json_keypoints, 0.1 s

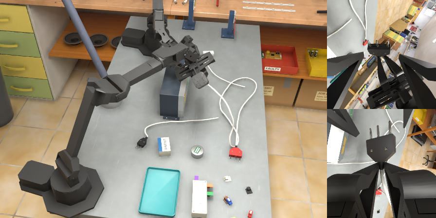R 401 25 208, 33 40 -85, 75 44 50, 8. L 354 69 222, 85 -37 -38, 48 23 85, 66. Camera 597 -1066 1107, -23 68 -69, 95 31 -1
{"right": {"points": [360.8, -23.1, 310.1, 390.0, 19.3, 200.8, 411.1, 31.6, 214.8]}, "left": {"points": [252.5, 113.1, 267.7, 374.8, 78.6, 258.8, 334.0, 58.8, 186.2]}}

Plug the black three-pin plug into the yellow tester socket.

{"right": {"points": [369.9, -27.8, 299.8, 398.7, 20.6, 193.2, 415.3, 32.1, 205.6]}, "left": {"points": [217.9, 130.8, 286.4, 339.6, 94.0, 278.1, 299.3, 75.7, 205.3]}}
